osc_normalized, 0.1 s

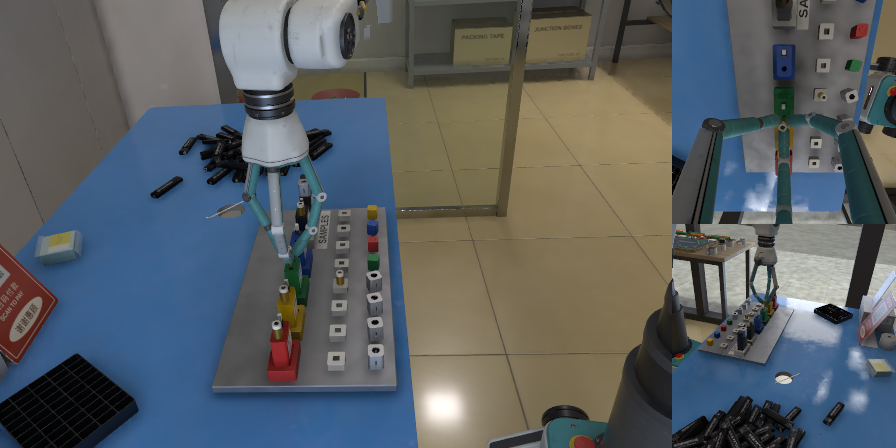R 550 -5 104, 0 0 -100, -93 36 0, 8, tips 0 -12 199, 8 4 199, -9 5 199. Base. Camera 338 584 538, 20 -82 -54, -98 -20 -6

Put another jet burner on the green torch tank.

[-0.006, -0.004, -0.013, 0.011, -0.017, 0.000, 1.00, 0.000, 0.000, 0.000, 0.000, 0.000, 0.000, 0.000, 0.000, 0.000, 0.000, 0.000, 0.000]
